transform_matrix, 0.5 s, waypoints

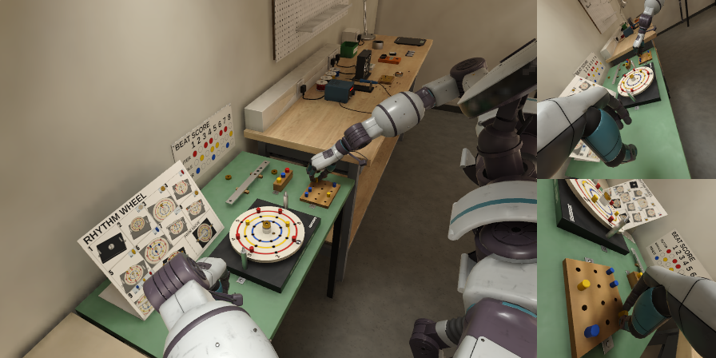R 646 -392 36, 29 -19 -94, 75 66 10, 0, tips 21 42 152, 24 72 154, 8 54 89. L 598 388 215, 1 0 -100, -42 91 0, 42, tips 22 -27 153, 34 -89 154, 9 -89 154. Base. Camera 246 748 923, 39 -70 -60, -89 -46 -4
right matrix: -0.600 0.745 0.292 0.646 0.726 0.660 -0.193 -0.392 -0.336 0.096 -0.937 0.036; gripper: 0.000; thumb: 0.021 0.042 0.152; index: 0.024 0.072 0.154; middle: 0.008 0.054 0.089
left matrix: -0.910 -0.415 0.013 0.598 -0.415 0.910 0.002 0.388 -0.013 -0.003 -1.000 0.215; gripper: 0.042; thumb: 0.022 -0.027 0.153; index: 0.034 -0.089 0.154; middle: 0.009 -0.089 0.154
base: 0.000 0.000 0.000

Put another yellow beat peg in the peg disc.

right matrix: -0.600 0.745 0.292 0.646 0.726 0.660 -0.193 -0.385 -0.336 0.097 -0.937 0.067; thumb: 0.022 0.050 0.150; index: 0.025 0.064 0.153; middle: 0.009 0.054 0.083
left thumb: 0.022 -0.026 0.153; middle: 0.009 -0.090 0.154
